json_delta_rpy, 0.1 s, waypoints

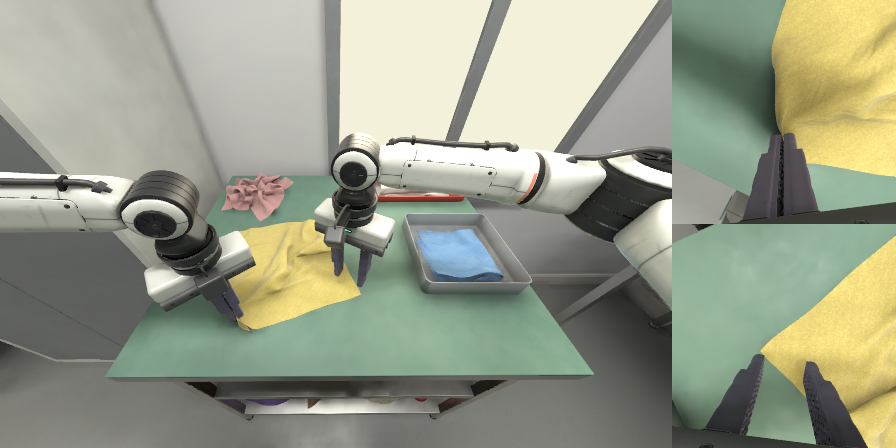R 430 -30 53, -1 -1 -100, 49 87 -1, 43. L 352 195 42, 0 1 -100, 62 -79 0, 2. Base. Head 0 43. Camera 153 0 456, 73 0 -68, 0 -100 0

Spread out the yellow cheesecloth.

{"right": {"position": {"x": 0.0, "y": 10.0, "z": -25.0}, "rotation": {"roll": 0.1, "pitch": -0.1, "yaw": 0.6}}, "left": {"position": {"x": -0.4, "y": 0.2, "z": -0.1}, "rotation": {"roll": -0.4, "pitch": -0.2, "yaw": 0.4}, "grip": 0.00}, "base": {"forward": 0.2, "left": 0.0, "turn_left": 0.1}, "head": {"pan": -0.3, "tilt": 0.1}}
